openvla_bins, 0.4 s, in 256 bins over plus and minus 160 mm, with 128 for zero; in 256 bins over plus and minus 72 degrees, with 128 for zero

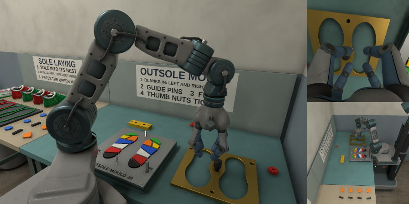R 176 157 604, -1 94 34, -44 -31 84, 42, tips 0 -30 157, 30 0 157, 0 30 157, -30 0 157. Base. Camera 450, 0 -94 -34

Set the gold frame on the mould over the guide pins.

157 142 137 127 125 127 66 128 128 128 128 128 128 128 128 128 128 128 128 128 128 128
